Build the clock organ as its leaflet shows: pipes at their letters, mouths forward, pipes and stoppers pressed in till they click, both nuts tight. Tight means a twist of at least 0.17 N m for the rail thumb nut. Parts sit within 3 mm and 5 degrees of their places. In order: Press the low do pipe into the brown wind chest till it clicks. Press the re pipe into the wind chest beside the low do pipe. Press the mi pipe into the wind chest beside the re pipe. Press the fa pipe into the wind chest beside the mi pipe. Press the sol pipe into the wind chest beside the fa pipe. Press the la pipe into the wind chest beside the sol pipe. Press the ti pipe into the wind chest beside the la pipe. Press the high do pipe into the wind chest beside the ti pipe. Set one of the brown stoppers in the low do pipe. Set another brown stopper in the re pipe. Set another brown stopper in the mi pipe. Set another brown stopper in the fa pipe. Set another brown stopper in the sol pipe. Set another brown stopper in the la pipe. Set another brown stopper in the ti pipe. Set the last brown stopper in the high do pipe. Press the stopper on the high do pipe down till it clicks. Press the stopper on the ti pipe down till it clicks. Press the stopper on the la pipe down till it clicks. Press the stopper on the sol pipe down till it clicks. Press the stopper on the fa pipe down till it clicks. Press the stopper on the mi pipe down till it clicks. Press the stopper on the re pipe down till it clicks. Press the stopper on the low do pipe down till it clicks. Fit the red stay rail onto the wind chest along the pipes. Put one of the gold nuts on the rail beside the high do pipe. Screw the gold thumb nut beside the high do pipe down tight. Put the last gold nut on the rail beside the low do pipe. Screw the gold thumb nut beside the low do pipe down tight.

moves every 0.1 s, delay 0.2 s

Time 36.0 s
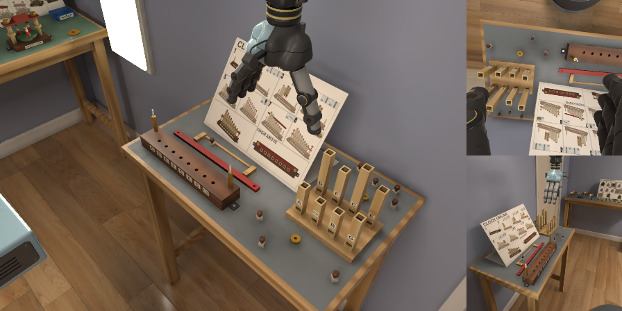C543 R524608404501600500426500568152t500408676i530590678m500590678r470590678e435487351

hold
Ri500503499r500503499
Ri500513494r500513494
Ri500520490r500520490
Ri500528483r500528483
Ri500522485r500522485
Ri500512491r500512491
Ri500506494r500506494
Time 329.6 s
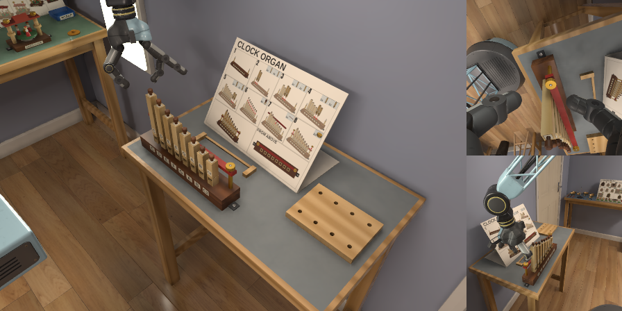C543 R434640489510597478593499538060t500457667i530622659m500541669r470625657e397503418

R493483508
R497492503
hold
hold
hold
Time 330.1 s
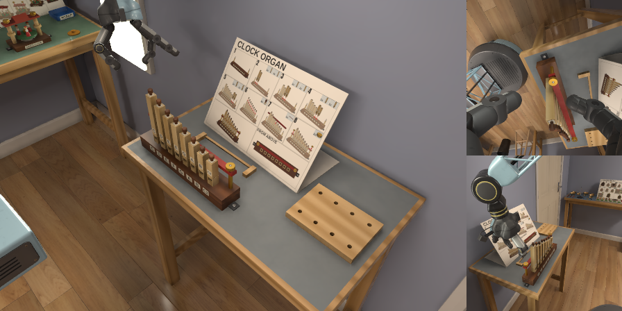C543 R430632492510597478593499538060t500457667i530622659m500541669r470625657e395501416

R500500500
hold
hold
hold
hold
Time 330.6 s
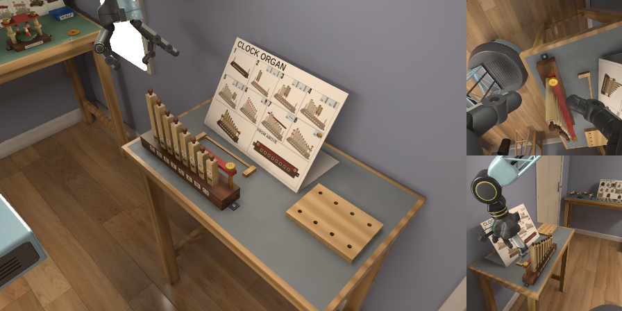C543 R430632492510597478593500538060t500457667i530622659m500541669r470625657e395501416

hold
hold
hold
hold
hold
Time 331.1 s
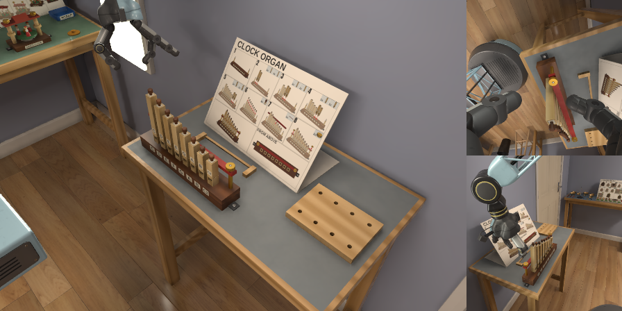C543 R430632492510597478593500538060t500457667i530622659m500541669r470625657e395501416

done
